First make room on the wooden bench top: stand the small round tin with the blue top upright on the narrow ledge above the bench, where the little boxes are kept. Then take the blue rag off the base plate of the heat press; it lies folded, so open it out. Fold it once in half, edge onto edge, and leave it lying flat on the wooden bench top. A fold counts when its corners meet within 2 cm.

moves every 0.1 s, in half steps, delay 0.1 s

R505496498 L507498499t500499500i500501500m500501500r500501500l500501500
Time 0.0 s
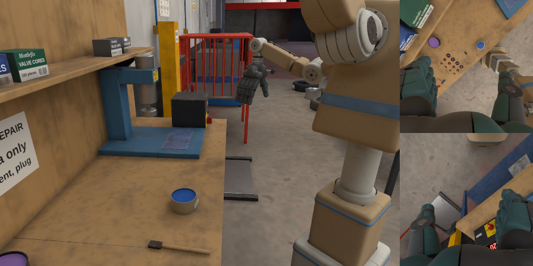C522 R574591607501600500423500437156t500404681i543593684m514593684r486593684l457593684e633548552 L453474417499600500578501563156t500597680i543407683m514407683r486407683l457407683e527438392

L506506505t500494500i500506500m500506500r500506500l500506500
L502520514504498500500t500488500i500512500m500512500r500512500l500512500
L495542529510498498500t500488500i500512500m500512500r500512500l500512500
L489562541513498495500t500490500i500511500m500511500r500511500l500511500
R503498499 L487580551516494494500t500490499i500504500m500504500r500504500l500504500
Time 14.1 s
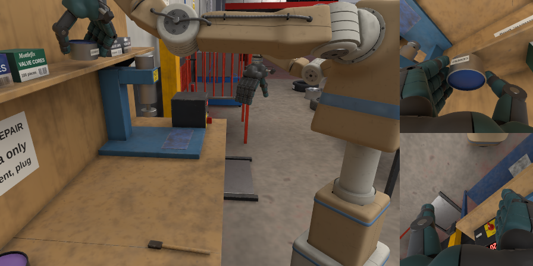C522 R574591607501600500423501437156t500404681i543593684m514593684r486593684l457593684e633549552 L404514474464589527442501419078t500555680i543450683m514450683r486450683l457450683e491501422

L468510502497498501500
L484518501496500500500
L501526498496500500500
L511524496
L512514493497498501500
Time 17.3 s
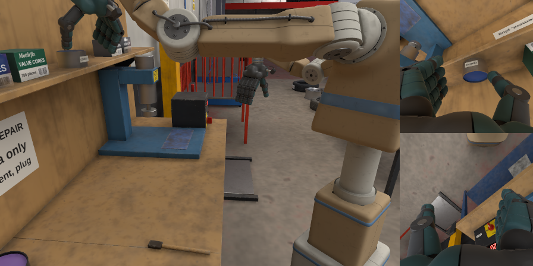C522 R574591607501600500423500437156t500404681i543593684m514593684r486593684l457593684e633548552 L413511473460587527443499418106t500567680i543436684m514436684r486436684l457436684e491506416

R504496497 L609506494504498497500t500494500i500506500m500506500r500506500l500506500
L607522504507490495500t500488500i500512500m500512500r500512500l500512500
L589550527511482490500i500512500m500512500r500512500l500512500
L564578551518472486500t500488500i500512500m500512500r500512500l500512500
L548598567521466484500t500488500i500512500m500512500r500512500l500512500
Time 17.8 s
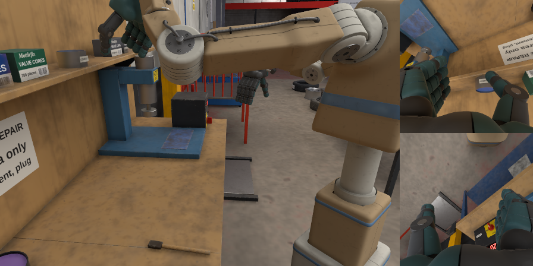C522 R575591607501600500423500437156t500404681i543593684m514593684r486593684l457593684e633548552 L441519476458586529452506413086t500558680i543447684m514447684r486447684l457447684e493520401

L540602570521464484500t500488500i500512500m500512500r500512500l500512500
L539600567521464484500t500488500i500511500m500511500r500511500l500511500
L540598565520464485500t500489500i500505500m500505500r500505500l500505500
L540596565520466485500t500495500i500504500m500504500r500504500l500504500
L538596569520466485500t500495500
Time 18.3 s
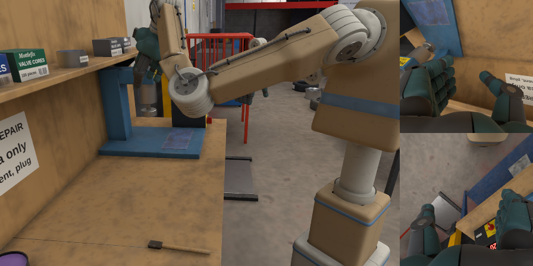C522 R574591607501600500423500437156t500404681i543593684m514593684r486593684l457593684e633548552 L449545493459586531484526405058t500545681i543461684m514461684r486461684l457461684e498540412

L534596574519466487500t500497499i500503499m500503499r500503499l500503499
L531594579517466488500t500490498i500505499m500505499r500505499l500505499
L527590582517468488500t500497500i500502500m500502500r500502500l500502500
L525586583516472490500t500500501i500499500m500499500r500499500l500499500
L522582584515474492500t500502501
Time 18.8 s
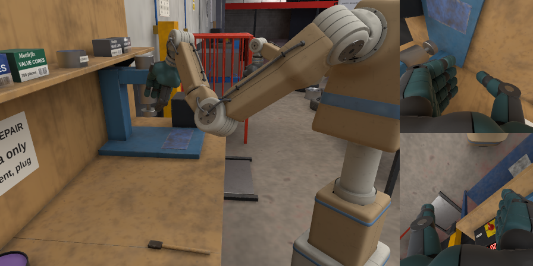C522 R574591607501600500423500437156t500404681i543593684m514593684r486593684l457593684e633548552 L458575516460586532522543413047t500538680i543465683m514465683r486465683l457465683e518564435

L522578588515474492500
L520576592517474493500
L517574595516476494500
L514574595514476493500
L515572594515476492500
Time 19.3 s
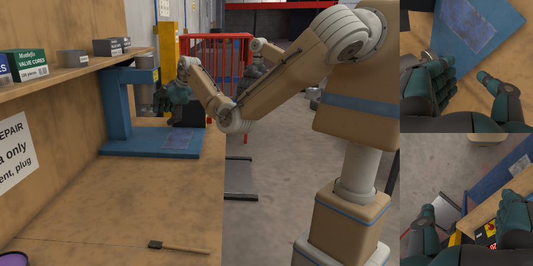C522 R574591607501600500423500437156t500404681i543593684m514593684r486593684l457593684e633549552 L463596539459585533545550426051t500539681i543463683m514463683r486463683l457463683e531567450

L514568587514478493500
L512562581514480493500
L509548564512484494500
L507532541508488497500
L505514518507494499500
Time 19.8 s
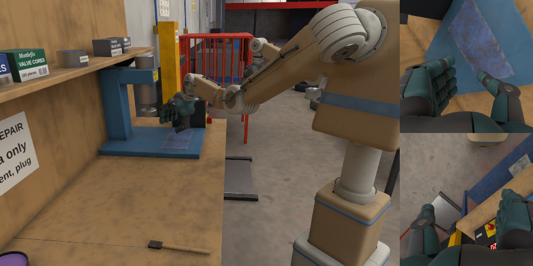C522 R575591608501600500423500437156t500404681i543593684m514593684r486593684l457593684e633549552 L466615563459585533563553443051t500539681i543463683m514463683r486463683l457463683e536556468

L504500502504498500500
L499494493
hold
hold
L500502491
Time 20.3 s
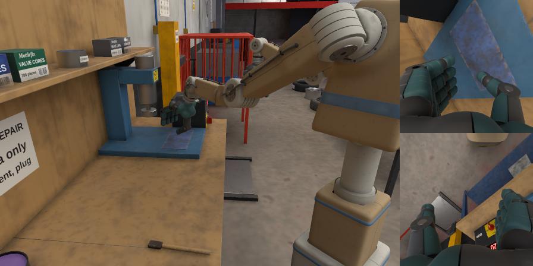C522 R575591607501600500423500437156t500404681i543593684m514593684r486593684l457593684e633549552 L467618566458584534565554446051t500539681i543463683m514463683r486463683l457463683e537553471

L498512486
L498522481500498500500
L499530479502496501500
L501530483
L502526487500500500500
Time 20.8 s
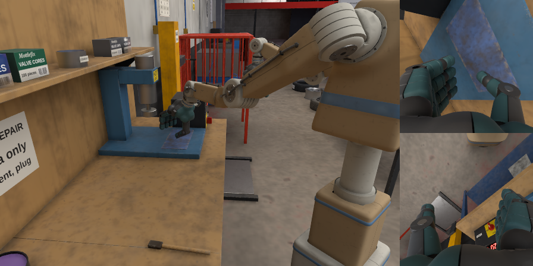C522 R575591608501600500423500437156t500404681i543593684m514593684r486593684l457593684e633549552 L465625564457584534566554448051t500539681i543463683m514463683r486463683l457463683e536554470

L503520493
L504516491
L509508486
hold
Lt500504500
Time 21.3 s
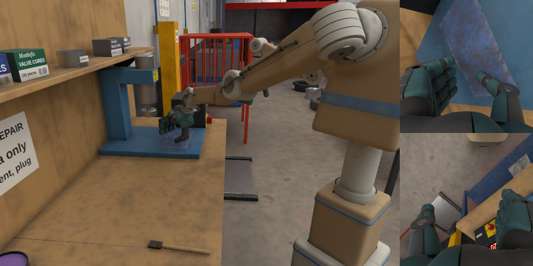C522 R575591607500600500423500437156t500404681i543593684m514593684r486593684l457593684e633549552 L464630565457584534566554448048t500537680i543463683m514463683r486463683l457463683e535547475

hold
Lt500506501
Lt500507501
L506498478t500510501i500498500m500498500r500498500l500498500
L504496469i500500501m500500501r500500501l500500501
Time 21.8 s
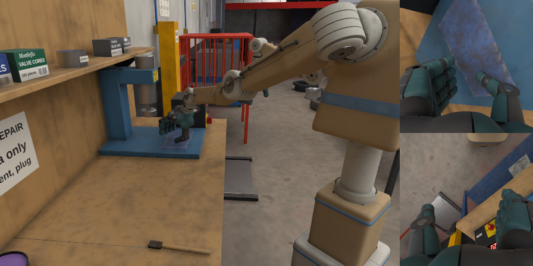C522 R575591608501600500423500437156t500404681i543593684m514593684r486593684l457593684e632548552 L464630564458584534566554448048t500537679i543463683m514463683r486463683l457463683e535548474

L502496459498500499500t500514501i500496500m500496500r500496500l500496500
L500498453497500496500t500511502i500499500m500499500r500499500l500499500
L496500452497500496500t500515501i500495500m500495500r500495500l500495500
L495502451496500494500t500511501i500499500m500499500r500499500l500499500
L492504447495500493500t500515500i500494500m500494500r500494500l500494500
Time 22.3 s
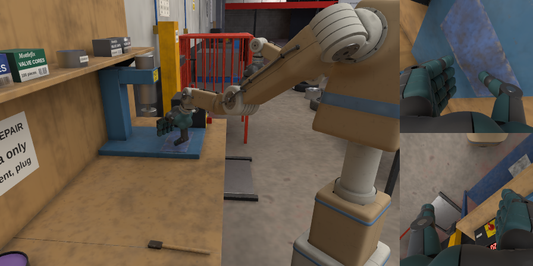C522 R575591607501600500423500437156t500404681i543593684m514593684r486593684l457593684e633548552 L463629556459585533567552447060t500545680i543459683m514459683r486459683l457459683e535558466

L492506443493500492500t500511501i500498500m500498500r500498500l500498500
L490508438493500492500t500515500i500494500m500494500r500494500l500494500
L490510433491500491500t500514500
L492512438493500492500
L496518447
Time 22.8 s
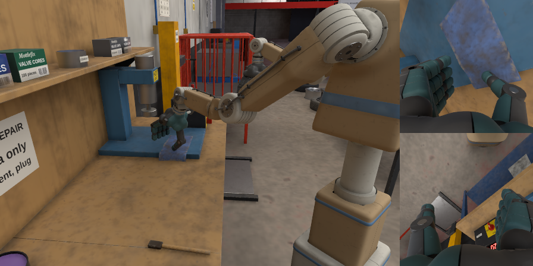C522 R575591607501600500423500437156t500404681i543593684m514593684r486593684l457593684e633548552 L460628543466590527570543444074t500553680i543454683m514454683r486454683l457454683e531563457

L499526455
L500536458t500508501
L502546463t500507501
L500530478t500497500
L501516470t500492500
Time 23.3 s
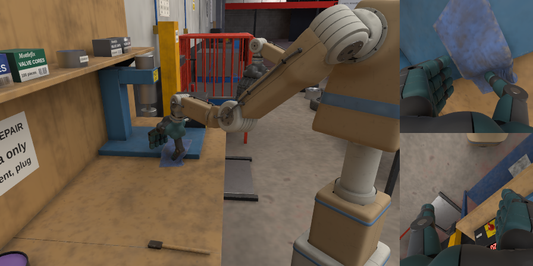C522 R574591608501600500423500437156t500404681i543593684m514593684r486593684l457593684e632548552 L458635534468591526571542444081t500559681i543453683m514453683r486453683l457453683e531567450

L500514449t500492500
L496512434t500495500
L493508426
L494506424
L494506424
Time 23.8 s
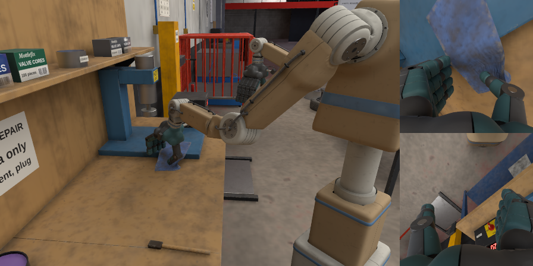C522 R575591607501600500423500437156t500404681i543593684m514593684r486593684l457593684e632548552 L457637519467591527571542444068t500547680i543453683m514453683r486453683l457453683e531575436

L496506425t500504501
L496504420t500505501
L494504415t500506501
L494506411t500507501
L493506408t500508501
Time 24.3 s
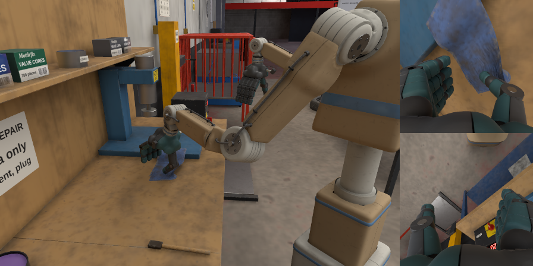C522 R575591607501600500423500437156t500404681i543593684m514593684r486593684l457593684e632548552 L455637498467590527571543444068t500546680i543453683m514453683r486453683l457453683e531579417

L493506408t500509501
L494506406t500510501
L496506407t500510501
L496508407t500510501
L494508406t500510501
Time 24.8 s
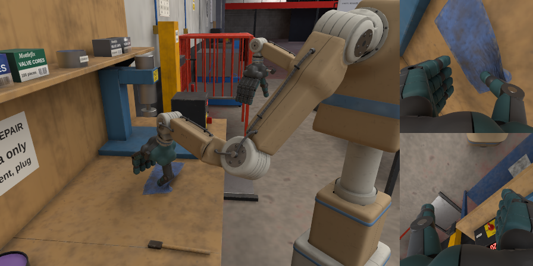C522 R574591607501600500423500437156t500404681i543593684m514593684r486593684l457593684e632548552 L452636475467591527571542444070t500548680i543453683m514453683r486453683l457453683e529577395

L494508406t500510501
L495508409t500510501
L496510420t500510500
L499510437t500510500
L501510461t500511500
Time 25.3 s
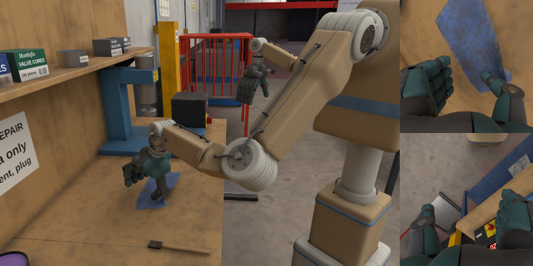C522 R575591607501600500423500437156t500404681i543593684m514593684r486593684l457593684e632548552 L450636456467591527571542444071t500549680i543453683m514453683r486453683l457453683e528571379

L503510479
hold
hold
hold
L506506492t500510501
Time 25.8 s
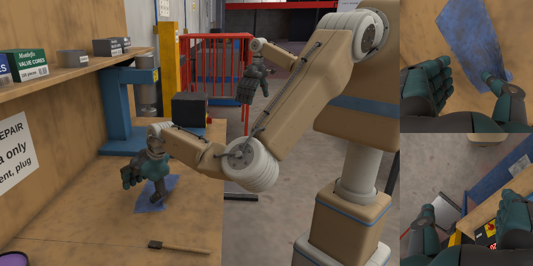C522 R574591607501600500423500437156t500404681i543593684m514593684r486593684l457593684e632548552 L449636453468591526571542444072t500551680i543453683m514453683r486453683l457453683e528569375

L506492492t500513500i500497500m500497500r500497500l500497500
L506474496500498500500t500514500
L512464508498490495500
L517462519494480488500t500501500
L522472528493472483500t500494500
